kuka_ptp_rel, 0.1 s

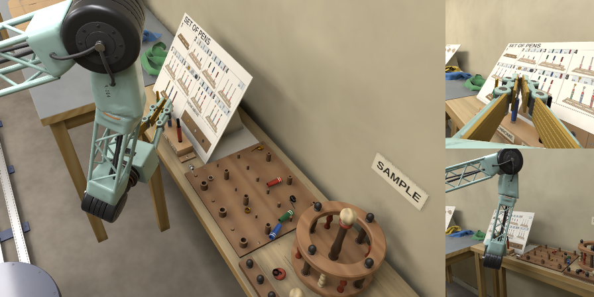R joints 26 68 130 111 103 -17, 751 -15 126, 76 64 12, 64 -77 0, 8. Torso joints 144. Camera 453 -895 869, 35 61 -71, 87 -49 0

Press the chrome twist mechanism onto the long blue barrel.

PTP_REL {A1 -0.05, A2 0.40, A3 -0.24, A4 0.02, A5 0.07, A6 -0.14}
GRIP(0.0)
